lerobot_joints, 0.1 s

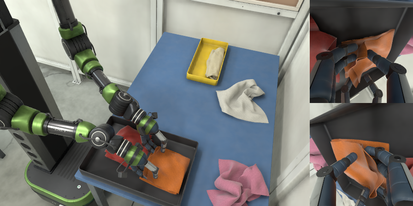R joints -12 0 87 -42 -20 -132, 628 -147 36, 53 2 -85, -85 8 -53, 15, tips 0 -17 145, 12 15 147, -12 15 146. L joints -30 6 79 -58 -23 -106, 615 -38 36, 52 -22 -83, 85 1 53, 15, tips 0 17 145, 12 -15 146, -12 -16 146. Torso joints 680. Base. Camera 790 -508 892, -25 61 -75, 93 38 0
{"right_j1.pos": -11.7, "right_j2.pos": -0.3, "right_j3.pos": 86.8, "right_j4.pos": -42.1, "right_j5.pos": -19.9, "right_j6.pos": -131.8, "right_grip.pos": 12, "right_thumb_x.pos": 0.0, "right_thumb_y.pos": -16.6, "right_thumb_z.pos": 145.4, "right_index_x.pos": 11.5, "right_index_y.pos": 15.2, "right_index_z.pos": 146.7, "right_middle_x.pos": -11.5, "right_middle_y.pos": 15.2, "right_middle_z.pos": 146.5, "left_j1.pos": -30.4, "left_j2.pos": 6.0, "left_j3.pos": 78.7, "left_j4.pos": -58.3, "left_j5.pos": -23.3, "left_j6.pos": -106.3, "left_grip.pos": 12, "left_thumb_x.pos": 0.0, "left_thumb_y.pos": 16.5, "left_thumb_z.pos": 145.2, "left_index_x.pos": 11.5, "left_index_y.pos": -15.4, "left_index_z.pos": 146.3, "left_middle_x.pos": -11.5, "left_middle_y.pos": -15.9, "left_middle_z.pos": 146.2, "t1.pos": 680.3, "forward.pos": 0.0, "left.pos": 0.0, "turn_left.pos": 0.0}

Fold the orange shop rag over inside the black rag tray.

{"right_j1.pos": -11.1, "right_j2.pos": 1.1, "right_j3.pos": 87.0, "right_j4.pos": -32.1, "right_j5.pos": -23.5, "right_j6.pos": -141.3, "right_grip.pos": 11, "right_thumb_x.pos": 0.0, "right_thumb_y.pos": -16.3, "right_thumb_z.pos": 145.3, "right_index_x.pos": 11.5, "right_index_y.pos": 15.1, "right_index_z.pos": 146.7, "right_middle_x.pos": -11.5, "right_middle_y.pos": 15.0, "right_middle_z.pos": 146.5, "left_j1.pos": -29.6, "left_j2.pos": 7.2, "left_j3.pos": 79.1, "left_j4.pos": -46.5, "left_j5.pos": -25.5, "left_j6.pos": -117.1, "left_grip.pos": 12, "left_thumb_x.pos": 0.0, "left_thumb_y.pos": 16.5, "left_thumb_z.pos": 145.3, "left_index_x.pos": 11.5, "left_index_y.pos": -15.4, "left_index_z.pos": 146.4, "left_middle_x.pos": -11.5, "left_middle_y.pos": -15.7, "left_middle_z.pos": 146.2, "t1.pos": 680.3, "forward.pos": 0.1, "left.pos": -0.1, "turn_left.pos": 0.0}
